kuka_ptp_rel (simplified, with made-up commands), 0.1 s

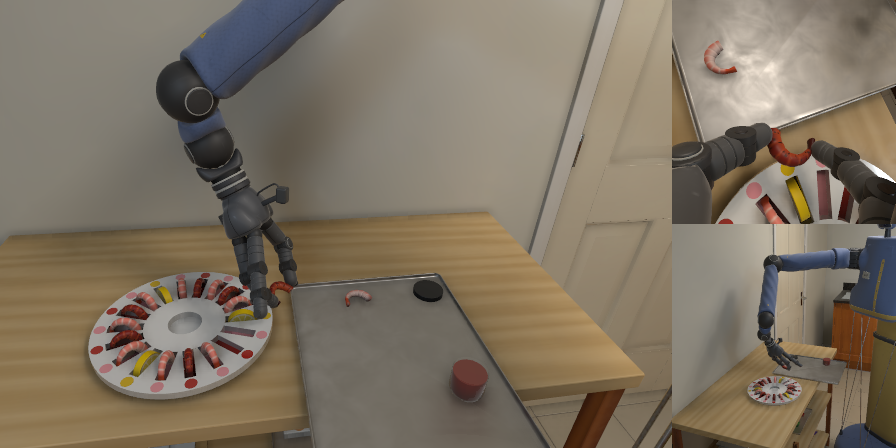R joints 91 19 -128 80 -69 34 42, 693 -153 87, -52 0 -85, -21 97 13, 82, tips 0 -23 177, 15 124 157, -15 38 180. Torso joints 948. Base. Camera 343 382 567, 37 -79 -49, -89 -45 3

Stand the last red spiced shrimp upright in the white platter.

PTP_REL {A1 1.18, A2 0.00, A3 0.08, A4 4.00, A5 2.41, A6 -6.92, A7 -5.55}
GRIP(67.1)
